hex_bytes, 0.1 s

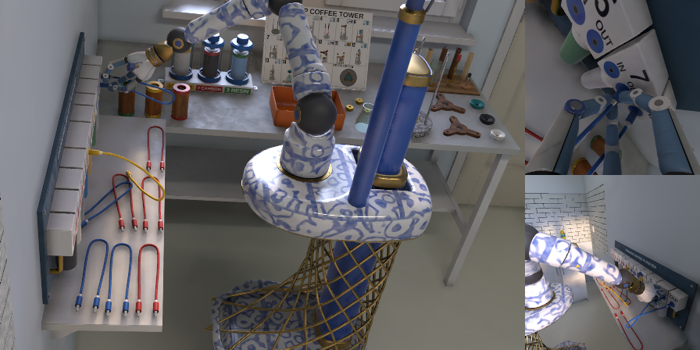R -297 1064 1798, -75 65 -7, -42 -38 83, 8, tips 0 -9 146, 17 10 144, -7 3 146. Base. Camera 1253, 9 59 80, 99 -14 0

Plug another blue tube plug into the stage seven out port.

800800800800800800F48800800800800800800800800800800800800
